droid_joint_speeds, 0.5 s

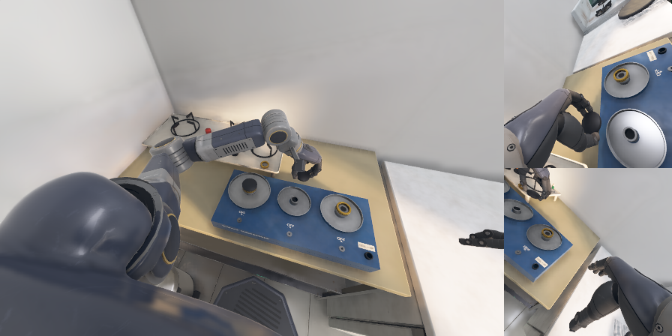R joints 86 57 -47 119 77 -103 -6, 368 -350 225, 0 0 -100, 94 34 0, 96, tips 15 -12 123, 21 106 124, 4 106 125, -13 107 122, -28 104 102. L joints 38 69 -75 100 66 -69 9, 496 46 152, 2 -2 -100, -66 75 -2, 40, tips 15 -18 124, 24 -73 125, 6 -73 125, -10 -43 56, -22 -41 51. Torso joints 634. Base. Head 28 50. Camera 101 35 610, 56 30 -77, 47 -88 0

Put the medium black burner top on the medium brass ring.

[0.00, 0.00, 0.00, 0.00, 0.00, 0.00, 0.00, 0.00, 0.000, 0.000, 0.000, 0.000, 0.000, 0.000, 0.000, 0.000, 0.000, 0.000, 0.000, 0.000, 0.000, 0.000, 0.000, -0.66, 0.08, -0.01, -0.23, -0.14, 0.04, 0.26, 0.74, 0.000, 0.000, 0.000, 0.000, 0.000, 0.000, 0.000, 0.000, 0.000, 0.000, 0.000, 0.000, 0.000, 0.000, 0.000, 0.001, 0.000, 0.000, 0.000, 0.00, 0.00]
